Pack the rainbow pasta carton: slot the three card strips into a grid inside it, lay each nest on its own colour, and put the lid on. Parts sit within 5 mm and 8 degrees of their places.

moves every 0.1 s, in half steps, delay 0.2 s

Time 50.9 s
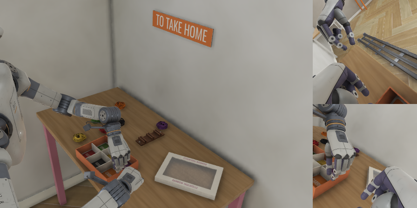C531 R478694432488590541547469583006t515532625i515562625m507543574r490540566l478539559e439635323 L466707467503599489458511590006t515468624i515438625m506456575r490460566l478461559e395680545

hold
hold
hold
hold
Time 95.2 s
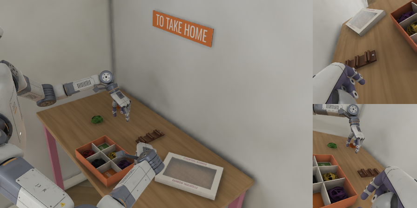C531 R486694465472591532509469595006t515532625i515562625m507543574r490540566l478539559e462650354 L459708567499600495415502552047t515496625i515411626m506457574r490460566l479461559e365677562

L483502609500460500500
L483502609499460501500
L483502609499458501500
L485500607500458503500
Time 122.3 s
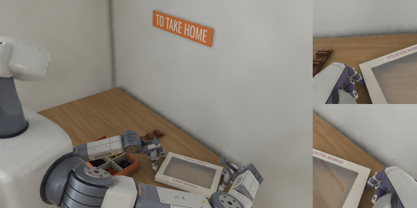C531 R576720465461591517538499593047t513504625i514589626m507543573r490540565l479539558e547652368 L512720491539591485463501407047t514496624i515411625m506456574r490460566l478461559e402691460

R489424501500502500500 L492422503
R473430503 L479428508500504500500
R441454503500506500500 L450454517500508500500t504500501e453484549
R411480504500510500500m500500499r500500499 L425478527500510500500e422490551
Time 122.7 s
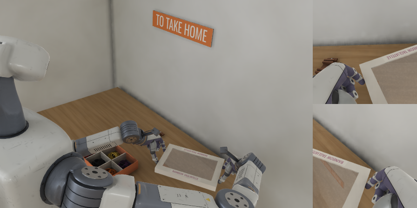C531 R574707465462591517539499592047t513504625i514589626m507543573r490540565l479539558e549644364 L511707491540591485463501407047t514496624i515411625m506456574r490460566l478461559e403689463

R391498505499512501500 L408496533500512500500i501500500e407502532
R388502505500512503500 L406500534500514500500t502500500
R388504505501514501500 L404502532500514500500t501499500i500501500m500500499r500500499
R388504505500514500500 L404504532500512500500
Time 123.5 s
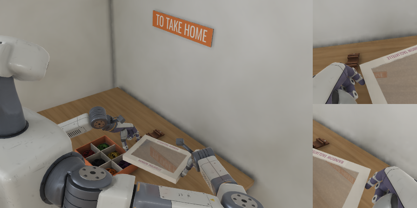C531 R536703467465591523552499585047t513504625i514589626m507543572r490540564l479539558e552637356 L478703503537591479449501414048t513496625i515412625m506456573r490460565l479461559e372687474

R389502508500514500500e489540536 L410502532500514500500
R387504509500512500500e487540547 L407502532500514500500
R389504508499512501500e482542556 L410502532499512499500e410454505
R389504508499512501500e475548561 L410504532499512499500
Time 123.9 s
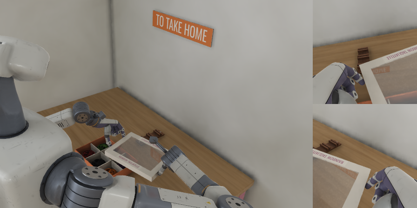C531 R514704468467591526560498580047t513504625i514589626m507543572r490540564l479539558e550645360 L460704509534591476441502420048t513496625i515412625m506456573r490460565l479461558e353682476

R387504506499514501500e468552568 L410504532500512500500
R386506508500514500500e460554577 L410504529500514500500
R390506509500514500500e455552580 L414504527500512500500
R398506509499512499500 L419502527500512500500
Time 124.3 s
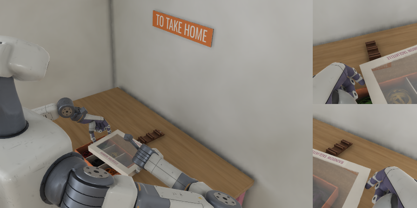C531 R493704470469590529567499574047t513504625i514589626m507543572r490540564l479539558e545653371 L441704515533591473434502425048t513496625i515412625m506456573r490460565l479461558e336672476

R425510506497508500500 L442508520499508501500
R453514504 L465510512500506500500
R482512502500502500500 L486512504
R494508500 L497504500
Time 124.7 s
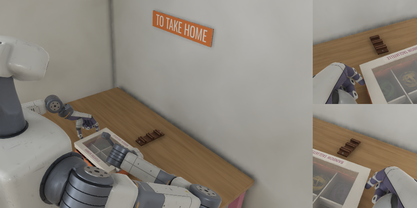C531 R475705471471591531572499570047t513504625i514589626m507543572r490540564l479539558e537663385 L427705520531591471429501430048t513496625i515412625m506456573r490460565l479461558e325663475

hold
hold
R499500501
R499502501499500501500 L501502499
R499506501 L503508500499500501500
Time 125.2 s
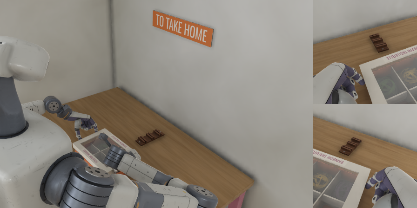C531 R474706471472591532572499569047t513504625i514589626m507543572r490540564l479539558e535665387 L426706521530591471428502430048t513496625i515412625m506456573r490460565l479461558e324663474

R500510503499500501500 L503512500
R500512503 L501512501499500501500
R500514503499500501500 L500514500
R500514500 L501514499499500501500
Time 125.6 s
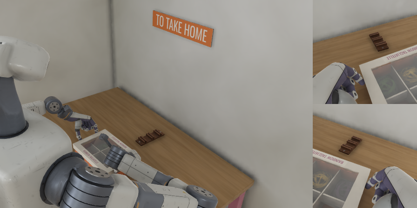C531 R474708472471591531572500569047t513504625i514589626m507543572r490540564l479539558e535665387 L426708521530591470428501430048t513496625i514412625m506456573r490460565l479461558e324664474

R500514500 L501516499
R500516500 L501514499
R499512501 L500512500
R497508500
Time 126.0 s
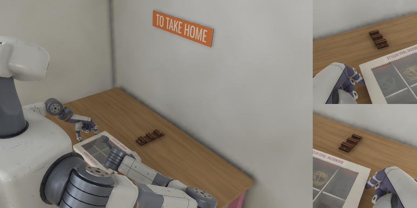C531 R474710472471591531572500569047t513504625i514589626m507543572r490540564l479539558e534666386 L426710521529591470428500430048t513496625i515412625m506456573r490460565l479461558e325665474

L500504500
hold
hold
R499510501e500498503 L501510499
R499518501 L500516500
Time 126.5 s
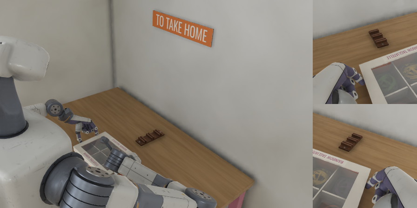C531 R474711472471591531572500569047t513504625i514589626m507543572r490540564l479539558e534667386 L426711521529591470428500430048t514496625i515412625m506456573r490460565l479461558e325665474

R501522499 L499520501
R501518496 L496516504
R504504493501500499500 L493504505501500499500
R505486491 L492488506
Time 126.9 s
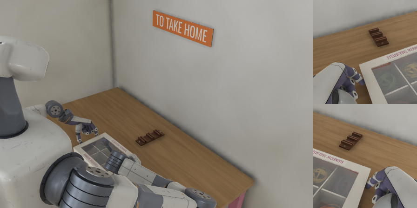C531 R474714472471590531572500569047t514504625i514589626m507543572r490540564l479539558e534667386 L426713521529591470428500430048t514496625i515412625m506456573r490460565l479461558e326666474

R505464494 L493464505i500499500m500500502r500500501l500500501
R500450500 L501450499t500505500i500494500
R487462515t500499500i500501500e497484530 L515460486r500500501
R475484526t500497500i500504500m500500501r500500501l500500501 L524486476
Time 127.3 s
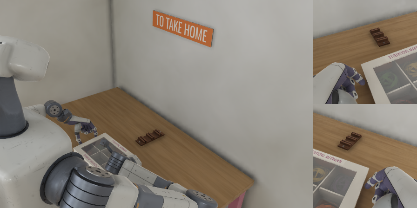C531 R474712470471590531572499569048t514504625i515589626m507543572r490540564l479539558e535666384 L425712522530591470428501430047t515496625i515412625m506456573r490460565l479461558e325665473

R479508524t500496500i500505500m500500502 L521508479
R489518512r500500501 L511518488i500499500
R499522501r500500501 L503520497
R500518500 L500518500
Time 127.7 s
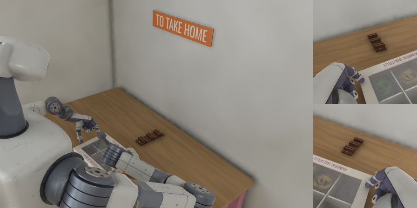C531 R471707474471590531572499569052t514501625i515593626m507543573r490540565l479539559e533665390 L428707519530591470428501430055t515501625i515406626m506456574r490460566l479461559e325664474

R500518500 L500516500i500501500
R500516500t500499500i500501500 L500516500m500500499
L500512500m500500498r500500499l500500499
R499512499 Li500499500m500501500r500500501l500500501
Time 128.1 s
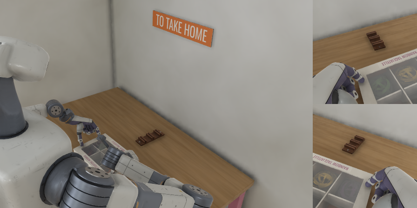C531 R471710474471590532572499569054t515500625i515594626m507543574r490540566l479539559e532667390 L428710518530591470428501430055t515501625i515406626m506456575r490460566l479461559e326666474

Rt499500500i500499500m500500499r500500499 Lm500500501r500500501l500500501
R497510500500500497500l500500499 Lm500500501
hold
Rm500500499r500500499
Lt499499500
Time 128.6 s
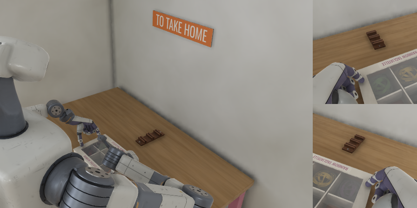C531 R471711474471590531572500569055t516499625i515594626m507543573r490540565l479539559e532667389 L428711518529591470428500431056t516502625i515405626m506456574r490460566l478461560e326666474

R497504500 L500502500t498499499
R500492500 L500492500t498498499
R503476497 L497476503t498505500i500495500
R508458494t499498500i500502500m500500501e513478501 L493456507t500506500
R512444487t500495500i500505500r500500501l500500501e520470499 L487442512
R519432482i500505500m500500502e525464493 L481432518501500499500t501501500
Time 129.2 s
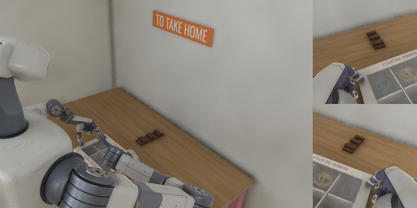C531 R471709474471591531572500569055t515499625i515594626m507544573r490540565l479539558e532666390 L428709518529591470428500431057t514502624i515404626m506456574r490460567l478461560e325665474

R517438481e522470490 L483440519
R515452486e518476492 L487452515
R508472491e511486497 L492472509
L496486504
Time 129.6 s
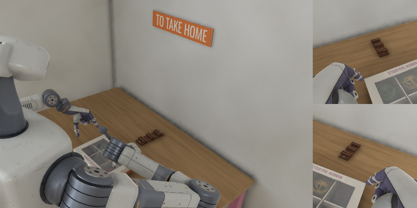C531 R474697471472591531572499569062t515494625i515600626m507543574r490540566l478539559e537660388 L425697521530591471428501430063t515506624i515400625m506456574r490460566l478461560e323659476

hold
R500500500 L500500500
hold
hold
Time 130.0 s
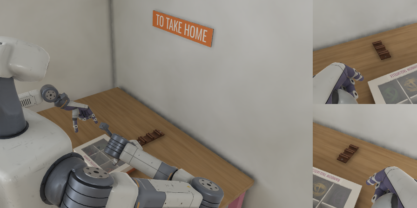C531 R475693470472591531572499569062t515494625i515600626m507543575r490540566l478539559e538659388 L424693523530591471428501430063t515506624i515400625m506456574r490460567l478461560e322657477

hold
hold
hold
hold
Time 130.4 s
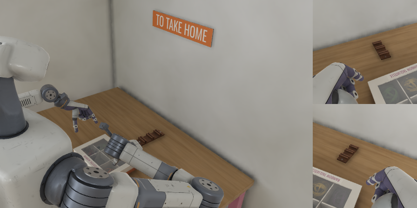C531 R475693470472591531572499569062t515494625i515600626m507543575r490540566l478539559e538658388 L424693523530591471428501430063t515506624i515400625m506456574r490460567l478461560e322657477

hold
hold
